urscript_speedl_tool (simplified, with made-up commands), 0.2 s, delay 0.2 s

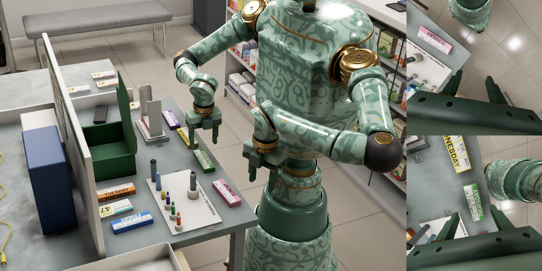R 6 937 1390, 0 100 1, 94 0 33, 70. L 168 862 1082, 1 100 1, 75 0 -66, 54. Base. Camera 1023, 0 55 84, 100 -1 0

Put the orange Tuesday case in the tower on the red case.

right: speedl(in_tool([0.001, 0.002, 0.028, 0.00, 0.00, -0.02]), a=5)
right: rq_move(93)
left: speedl(in_tool([0.000, 0.000, 0.000, 0.00, 0.00, 0.00]), a=5)
left: rq_move(130)
set_base([0.000, 0.000, 0.00])
